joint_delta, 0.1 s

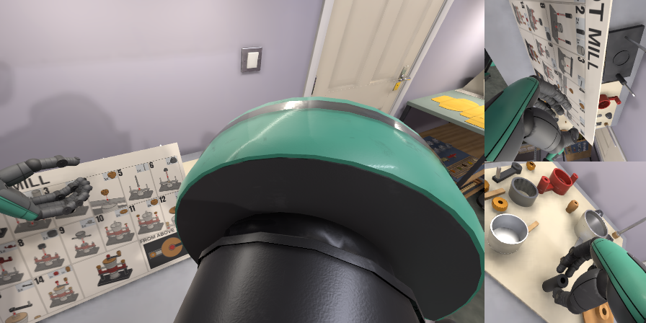R joints -43 -9 84 122 66 -71 -36, 3 -567 64, 0 -1 -100, 81 -58 0, 23, tips 15 27 124, 24 64 125, 6 66 125, -10 40 66, -22 39 59. L joints 82 -4 -75 66 103 -68 140, 419 -286 283, -27 -95 -17, 1 -18 98, 30, tips 15 -24 124, 21 -69 126, 4 -69 125, -12 -70 122, -28 -72 109. Torso joints 337. Base. Head -73 38. Camera 43 -83 566, 20 -76 -62, -96 -29 4

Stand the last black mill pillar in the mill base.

R500500500500500500500494t500502500i500495500m500496500r500500500l500500500 L500500500500500500500501t500500500i500501500m500500500l500500500 B500500500
